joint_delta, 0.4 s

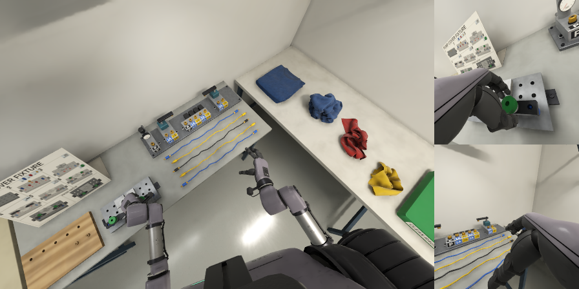R joints -40 17 136 163 34 -108, 342 -197 1090, 57 32 -75, 75 -57 33, 96, tips 15 -12 123, 26 105 124, 5 106 125, -16 106 122, -40 102 103. L joints -20 5 104 -27 -62 59, 339 368 942, 0 0 -100, -66 -75 0, 45, tips 15 -16 124, 23 -77 125, 5 -77 125, -11 -40 66, -27 -38 60. Torso joints 678. Base. Camera 213 -17 1765, 35 -11 -93, -30 -95 0

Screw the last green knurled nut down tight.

R500500500501500500500 L610441402384265825491t500495500i500505500m500505500r500500500l500500500 B500500500
